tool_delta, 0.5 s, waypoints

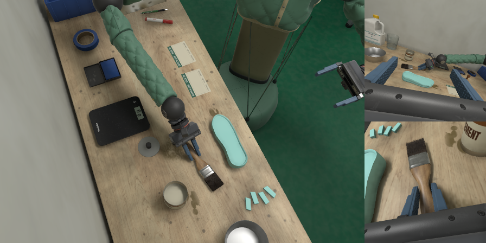R 68 1163 418, 40 65 -64, -85 0 -53, 25. L 494 869 544, -93 7 -36, -37 -12 92, 110. Camera 1179, 2 90 44, 100 -2 0

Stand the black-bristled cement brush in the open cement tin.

R524494479499500510475 L500500500500500500500
